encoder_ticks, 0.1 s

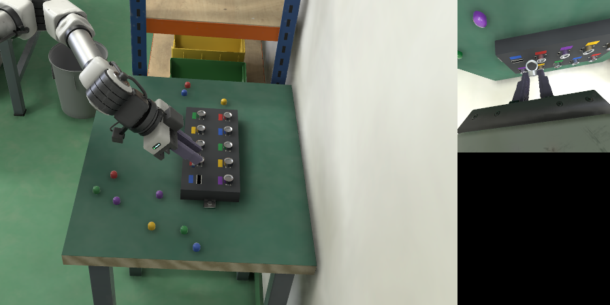R joints -54 88 89 130 135 77 -74, 761 -92 877, 72 -9 -69, 12 99 0, 19. Torso joints 549. Camera 577 -927 1701, 21 69 -69, 97 -22 8
1439,3046,3055,3526,3580,2926,1210,19,549

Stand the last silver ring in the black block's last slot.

1515,3033,3088,3536,3714,3024,1072,18,549
